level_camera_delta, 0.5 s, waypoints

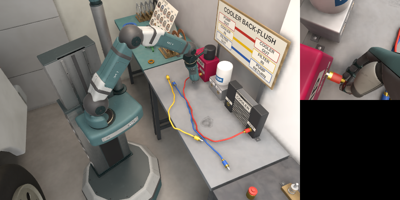R 181 889 1052, 11 74 66, 6 66 -75, 8, tips 15 32 125, 21 56 126, 4 53 127. Base. Camera 1696, -7 71 70, 100 10 0

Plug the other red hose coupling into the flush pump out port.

R519499506501502499492t504534486i498478490m502487493
